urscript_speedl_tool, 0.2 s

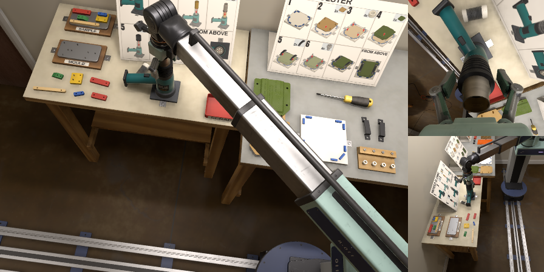R -63 906 632, 0 100 0, 60 0 80, 80. Base. Camera 1860, 7 92 39, 100 -7 0

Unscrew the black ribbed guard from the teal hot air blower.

speedl(in_tool([0.000, 0.000, 0.000, 0.00, 0.00, 0.00]), a=5)
rq_move(149)
set_base([0.000, 0.000, 0.00])
